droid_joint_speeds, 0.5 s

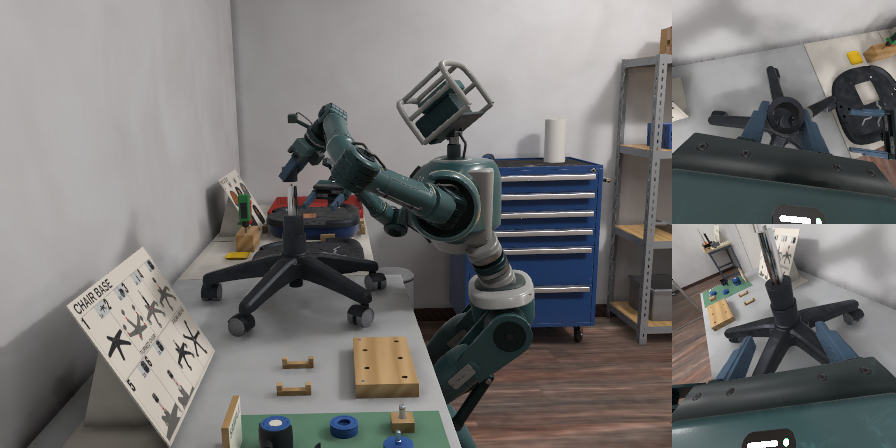R joints 43 38 -23 121 -90 68 -17, 435 -60 1006, 25 89 -37, 96 -27 1, 84. L joints 122 48 -82 113 -91 82 51, 473 139 1127, 65 -21 -73, -31 -95 0, 41. Torso joints 279. Base. Camera 13 1789 1326, 19 -96 -20, -98 -19 -3

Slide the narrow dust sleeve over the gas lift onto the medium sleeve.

[0.00, 0.00, 0.00, 0.00, 0.00, 0.00, 0.00, 0.23, -0.06, -0.21, -0.04, -0.02, -0.12, -0.04, 0.19, 0.71, 0.000, 0.000, 0.000, 0.000]
